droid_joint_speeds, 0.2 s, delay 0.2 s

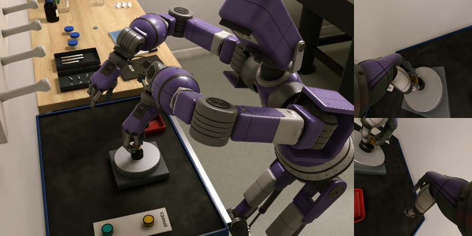R joints 130 67 -92 110 77 -56 3, 563 -245 126, 29 -18 -94, 75 65 11, 35, tips 16 12 124, 15 81 125, 6 43 74, -10 40 66. L joints 137 8 -100 100 76 -99 120, 496 -37 94, 0 0 -100, -86 -52 0, 19, tips 16 -29 124, 24 -62 125, 6 -64 125, -10 -41 63. Torso joints 422. Base. Camera 665 862 888, -25 -75 -61, -95 32 -1

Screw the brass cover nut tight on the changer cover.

[0.01, 0.00, 0.01, 0.00, 0.01, -0.01, 0.00, 0.63, 0.000, 0.000, 0.000, 0.000, 0.000, 0.000, 0.000, 0.000, 0.000, 0.000, 0.000, 0.000, -0.15, 0.66, 0.11, 0.24, 0.00, 1.24, -2.11, 0.96, 0.000, 0.000, 0.000, 0.000, 0.000, 0.000, 0.000, 0.000, 0.000, 0.000, 0.000, -0.008, -0.005, 0.000, 0.000, 0.00]
